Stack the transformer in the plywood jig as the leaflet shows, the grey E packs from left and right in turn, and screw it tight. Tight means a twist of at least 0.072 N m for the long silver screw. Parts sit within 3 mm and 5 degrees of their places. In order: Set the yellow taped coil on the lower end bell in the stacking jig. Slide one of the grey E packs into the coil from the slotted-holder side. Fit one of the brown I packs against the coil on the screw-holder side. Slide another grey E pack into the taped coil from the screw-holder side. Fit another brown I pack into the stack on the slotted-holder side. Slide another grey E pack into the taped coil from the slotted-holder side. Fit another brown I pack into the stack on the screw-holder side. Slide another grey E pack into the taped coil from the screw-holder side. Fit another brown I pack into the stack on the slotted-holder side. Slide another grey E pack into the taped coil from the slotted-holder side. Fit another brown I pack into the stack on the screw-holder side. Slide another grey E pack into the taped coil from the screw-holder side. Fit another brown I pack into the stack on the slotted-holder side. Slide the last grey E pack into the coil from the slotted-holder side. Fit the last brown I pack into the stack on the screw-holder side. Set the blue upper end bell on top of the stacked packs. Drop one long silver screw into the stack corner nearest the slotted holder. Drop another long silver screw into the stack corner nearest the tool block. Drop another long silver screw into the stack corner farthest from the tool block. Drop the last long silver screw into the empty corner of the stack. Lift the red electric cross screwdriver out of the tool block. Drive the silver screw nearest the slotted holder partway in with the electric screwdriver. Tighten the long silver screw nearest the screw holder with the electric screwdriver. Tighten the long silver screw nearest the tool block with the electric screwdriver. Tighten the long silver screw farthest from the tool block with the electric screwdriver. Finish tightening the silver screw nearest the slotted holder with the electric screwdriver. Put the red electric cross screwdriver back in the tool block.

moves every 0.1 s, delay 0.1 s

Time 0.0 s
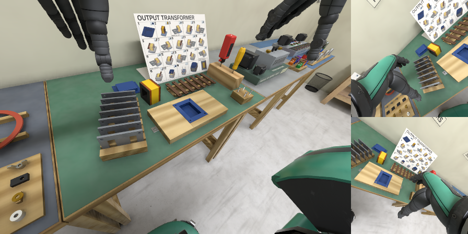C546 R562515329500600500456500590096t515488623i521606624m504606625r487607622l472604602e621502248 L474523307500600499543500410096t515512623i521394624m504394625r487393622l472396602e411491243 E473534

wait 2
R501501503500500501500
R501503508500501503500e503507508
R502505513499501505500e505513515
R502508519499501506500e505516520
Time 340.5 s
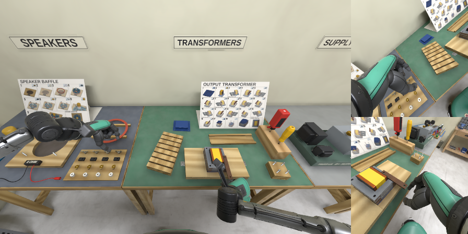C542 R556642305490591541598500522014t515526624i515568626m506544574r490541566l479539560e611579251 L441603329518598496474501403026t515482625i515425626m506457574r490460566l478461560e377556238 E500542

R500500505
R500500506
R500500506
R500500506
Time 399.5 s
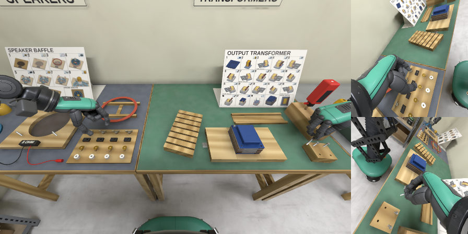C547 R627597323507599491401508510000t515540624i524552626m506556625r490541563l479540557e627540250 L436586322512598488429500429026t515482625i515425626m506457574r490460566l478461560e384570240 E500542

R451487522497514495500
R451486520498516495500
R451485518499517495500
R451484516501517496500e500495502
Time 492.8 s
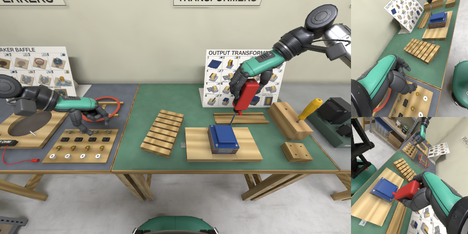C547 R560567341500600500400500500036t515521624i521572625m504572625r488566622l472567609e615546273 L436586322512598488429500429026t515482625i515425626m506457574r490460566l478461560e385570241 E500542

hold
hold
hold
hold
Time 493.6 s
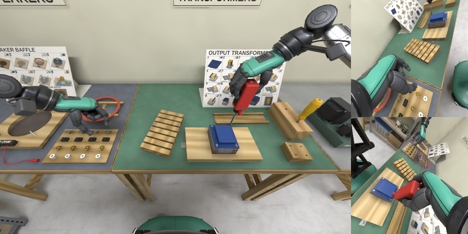C547 R560567341500600500400500501036t515521624i521572625m504572625r488566622l472567609e615546273 L436586322512598488429500429026t515482625i515425626m506457574r490460566l478461560e385570241 E500542

hold
hold
hold
hold
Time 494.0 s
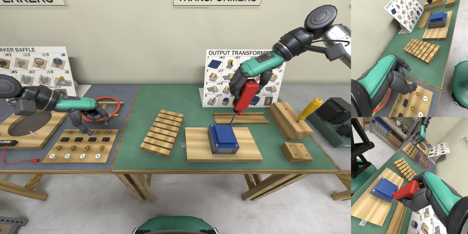C547 R560567341500600500400500501036t515521624i521572625m504572625r488566622l472567609e615546273 L436586322512598488429500429026t515482625i515425626m506457574r490460566l478461560e385570241 E500542

hold
hold
hold
hold
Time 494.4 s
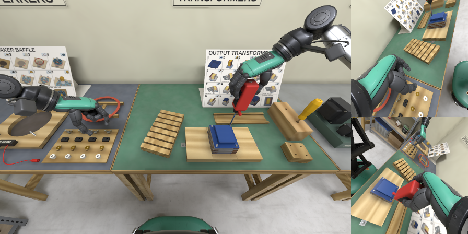C547 R560567341500600500400500500036t515521624i521572625m504572625r488566622l472567609e615546273 L436586322512598488429500429026t515482625i515425626m506457574r490460566l478461560e384570241 E500542

R501504500
hold
hold
R500505501
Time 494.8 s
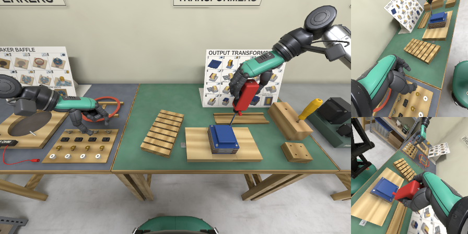C547 R560567341500600500400500500036t514521624i521572625m504573625r488566622l472567609e615546273 L436586322512598488429500429026t515482625i515425626m506457574r490460566l478461560e385570241 E500542

hold
hold
R501504500
hold
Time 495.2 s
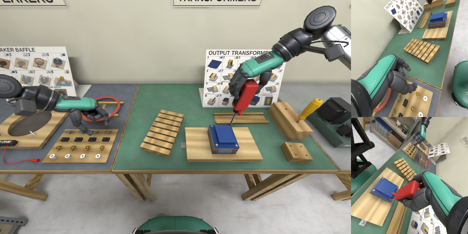C547 R560567341500600500400500500036t513521624i521572625m504573625r488566622l472567609e615546273 L436586322512598488429500429026t515482625i515425626m506457574r490460566l478461560e385570241 E500542

hold
R500504501t515532490i499484496m499484495
R501504502t521532490m498482494
Rt523533490
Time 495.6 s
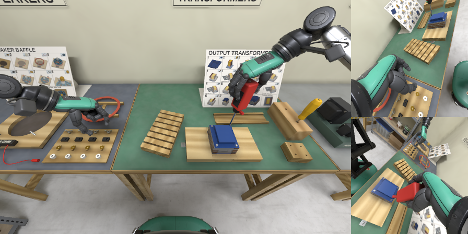C547 R560568341500600500400500499035t502522623i522569625m506575625r488566622l472567609e615546274 L436586322512598488429500429026t515482625i515425626m506457574r490460566l478461560e385570241 E500542

hold
Rt524534489i497485496m498483495
Rt525534489
Rt526534488
R501504501500502499500
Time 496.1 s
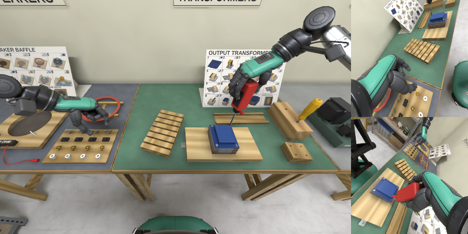C547 R560568341500600500400500498035t504522623i521569625m506575625r488566622l472567609e615546274 L436586322512598488429500429026t515482625i515425626m506457574r490460566l478461560e385570241 E500542

R501504501500501499500
R501503501499498499500
R501502501499495500500
R501501501500492500500
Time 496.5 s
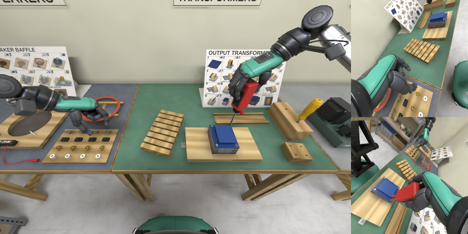C547 R560567341500600500400500490036t507521623i521570625m505575625r488566622l472567609e613546275 L436586322512598488429500429026t515482625i515425626m506457574r490460566l478461560e385570241 E500542

R501501501500490499500
R501501500500488499500
R501501500500488500500
R500501500500488500500
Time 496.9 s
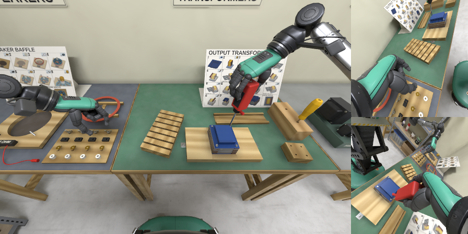C547 R560567341500600500404500471036t514521624i521571625m504573625r488566622l472567609e609546280 L436586322512598488429500429026t515482625i515425626m506457574r490460566l478461560e385570240 E500542

R500501499500488500500t517535487i499482495m499486495
R501501499500488500500e494495508
R500501499499489500500t512534488i499481495m500488496e496491506
R500501500500492499500
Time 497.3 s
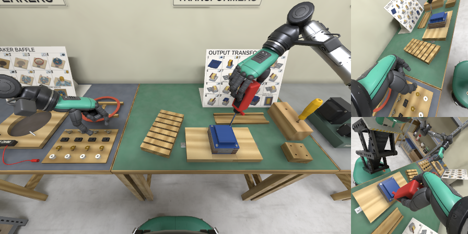C547 R560568341500600500412500453035t521521624i520572625m503571624r488566622l472567609e606544283 L436586322512598488429500429026t515482625i515425626m506457574r490460566l478461560e384570240 E500542

R500501500500496499500t507534488m501490497e500493502
R500501500500499500500e502495499
Rt504533489
hold
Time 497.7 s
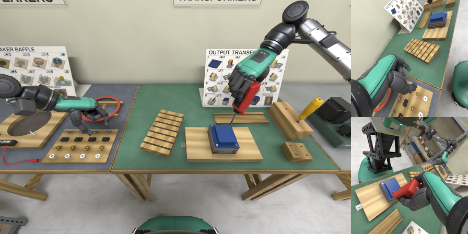C547 R560567341501600500414501448035t523522624i519572625m503571624r488566622l472567609e606542284 L436585322512598488429500429026t515482625i515425626m506457574r490460566l478461560e384570240 E500542

Rt502533489
hold
Rt501533489i501480495
hold
R501500500500498500500t500532489
R501499500500494500500
R500499500500494500500e497495504
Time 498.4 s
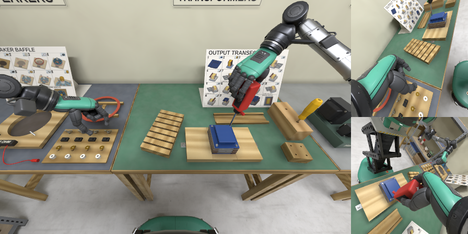C547 R560567341501600500416500446035t522522624i520573626m503571625r488566622l472567609e605542285 L436586322512598488429500429026t515482625i515425626m506457574r490460566l478461560e384570240 E500542

Rt498532489
hold
hold
R500499500t498532489
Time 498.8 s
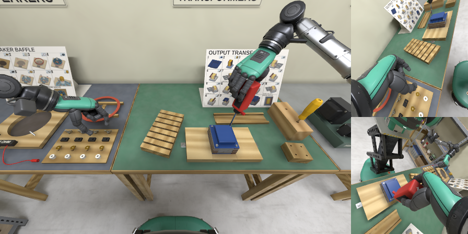C547 R560567341501600500418500443035t520522624i520573626m503571625r488566622l472567609e605541285 L436586322512598488429500429026t515482625i515425626m506457574r490460566l478461560e384570240 E500542

R500498500
Re501495500
R500496500t498532489
R500494500e501492500
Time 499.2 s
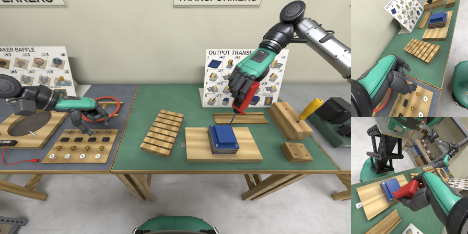C547 R560567341501600500418500443036t518522624i520573626m503572625r488566622l472567609e605539285 L436586322512598488429500429026t515482625i515425626m506457574r490460566l478461560e384570240 E500542

R500494499
R500495499
R500496500m501487495
R500496500
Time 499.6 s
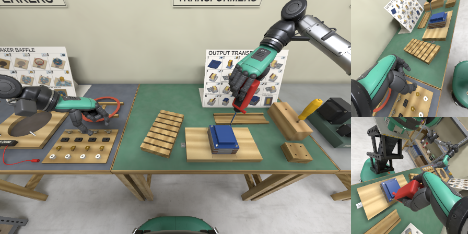C547 R560566341501600500418500443036t515522624i520573626m503573625r488566622l472567609e606538285 L436586322512598488429500429026t515482625i515425626m506457574r490460566l478461560e384570240 E500542

hold
hold
hold
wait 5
R499496500
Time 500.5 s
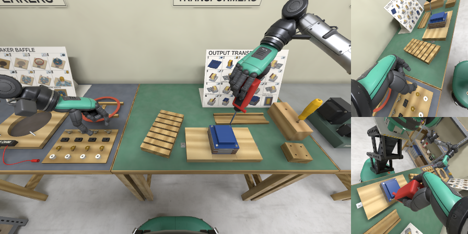C547 R560565341501600500418500443036t515522624i520573626m503573625r488566622l472567609e606538285 L436586322512598488429500429026t515482625i515425626m506457574r490460566l478461560e384570240 E500542

R499493499
R497490496500502500500
R495488493500505500500
R490489487500509500500
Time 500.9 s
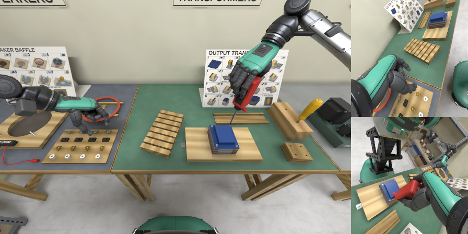C547 R559562340501600500416500446036t515522624i520573626m503573625r488566622l472567609e606537284 L436586322512598488429500429026t515482625i515425626m506457574r490460566l478461560e384570240 E500542

R486491482500513500500
R483495477500516500500
R481497474500518500500
R479498473500519500500
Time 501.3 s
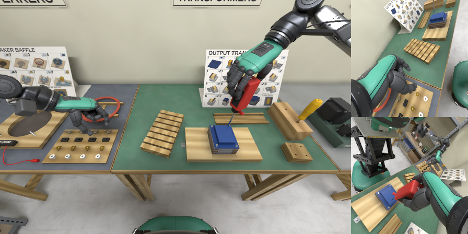C547 R552560331501600500406501466036t515522624i520573626m504573625r488566622l472567609e613538277 L436586322512598487429500429026t515482625i515425626m506457574r490460566l478461560e384570240 E500542

R479498474500519500500
R480500475500518501500e515495479
R482502477500516501500
R487503482500513500500
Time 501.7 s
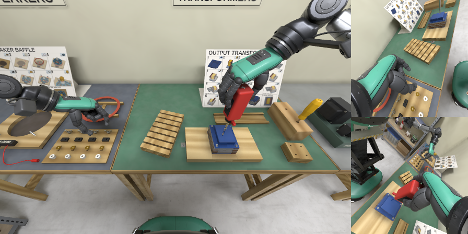C547 R543560320501600500400501492036t515522624i520573626m504573625r488566622l472567609e620536268 L436586322512598487429500429026t515482625i515425626m506457574r490460566l478461560e384570240 E500542

R491505488500509500500
R495506494499505500500
R498504498
hold
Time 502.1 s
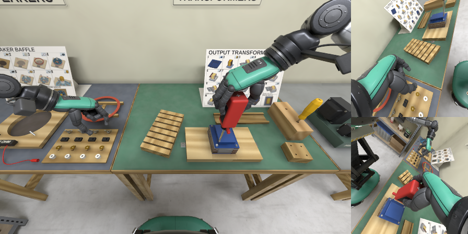C547 R540562317501600499400501501036t515522624i520573626m504573625r488566622l472567609e621537265 L436585322512598488429500429026t515482625i515425626m506457574r490460566l478461560e384570240 E500542

hold
hold
R500499499t501531490i500479494
hold
hold
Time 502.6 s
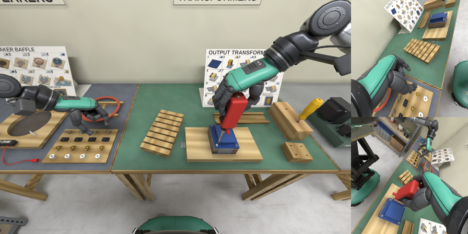C547 R540562317501600499400501500036t514522624i521572626m504573625r488566622l472567609e621537265 L436585322512598488429500429026t515482625i515425626m506457574r490460566l478461560e384570240 E500542

hold
R500500500501500501500
R500502500
R501504499500500501500
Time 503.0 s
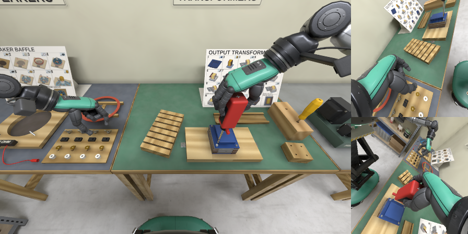C547 R540563317500600500400500500036t513521624i521572626m504573625r488566622l472567609e622537264 L436585322512598488429500429026t515482625i515425626m506457574r490460566l478461560e384570240 E500542

R501506499
R500505500t504532490
R500502500
hold
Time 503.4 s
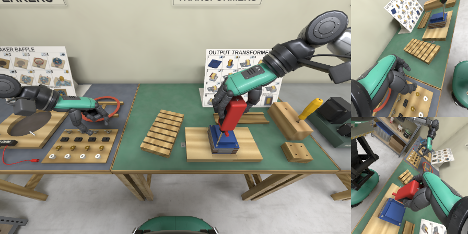C547 R541565317499600499400499500036t514521624i521572626m504573625r488566622l472567609e622537263 L436585322512598488429500429026t515482625i515425626m506457574r490460566l478461560e384570240 E500542

hold
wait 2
R500500500
R500502500
R500504499
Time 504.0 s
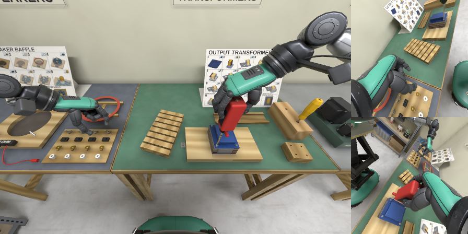C547 R541566317499600499400499500036t514521624i521572626m504573625r488566622l472567609e622538263 L436585322512598488429500429026t515482625i515425626m506457574r490460566l478461560e384570240 E500542

R500504499
R500504500
hold
R500504500
